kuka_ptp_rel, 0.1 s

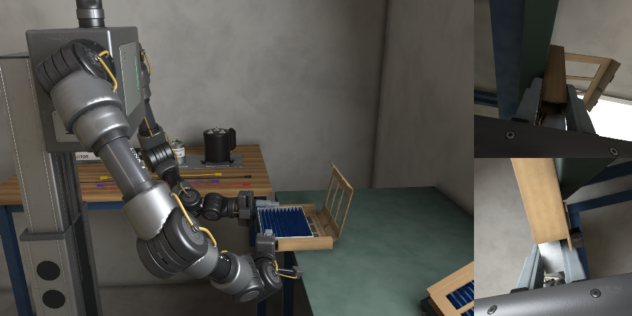R joints 33 31 -83 67 6 47 130, 481 -69 22, 21 98 0, 0 0 -100, 21. L joints 8 17 -63 77 48 6 -62, 529 122 15, 97 -24 0, -1 -1 100, 29. Torso joints 843. Base. Camera 339 -1095 602, 5 95 -31, 100 -6 -2

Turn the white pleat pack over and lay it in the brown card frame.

R: PTP_REL {A1 -0.09, A2 -0.19, A3 0.03, A4 -0.47, A5 0.00, A6 0.30, A7 -0.08}
R: GRIP(19.0)
L: GRIP(0.0)
